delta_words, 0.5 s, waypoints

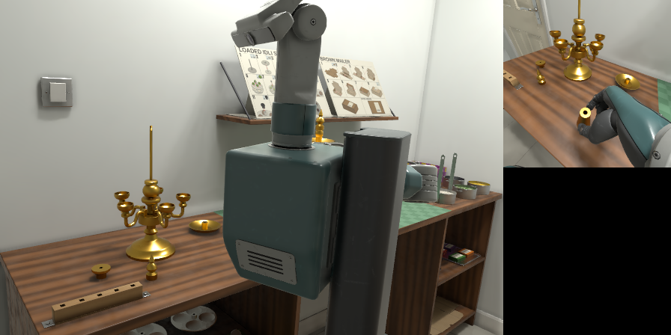R 0 440 1129, -31 86 -40, -80 -1 60, 11, tips 15 29 124, 17 65 125, 6 45 62, -10 42 56, -22 42 51. Base. Camera 534, 1 21 98, 100 -5 0

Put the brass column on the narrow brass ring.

R left 111 up 162 away 29 tipnear 1 cw 21 tipright 1 close 11t504523492i503478491m500499501r500500500l501499501 B500500500
